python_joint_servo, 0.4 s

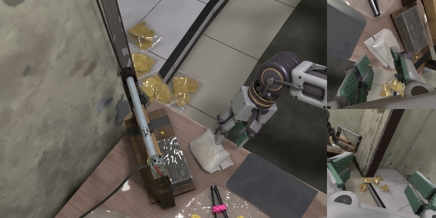R joints -27 13 -5 127 -95 46 -80, 433 -61 265, 55 83 -7, 83 -54 12, 112. L joints -41 43 23 112 25 -63 -41, 363 620 74, 31 36 -88, 66 58 47, 48. Torso joints 18. Camera 65 1116 1091, 39 -38 -84, -80 -59 -11
right.servo_j([-0.466, 0.229, -0.092, 2.222, -1.662, 0.806, -1.400])
right.gripper.move(0.112)
left.servo_j([-0.711, 0.756, 0.406, 1.947, 0.433, -1.100, -0.718])
left.gripper.move(0.048)
torso.move(0.018)

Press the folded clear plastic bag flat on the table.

left.servo_j([-0.743, 0.895, 0.373, 1.933, 0.480, -1.104, -0.896])
left.gripper.move(0.051)
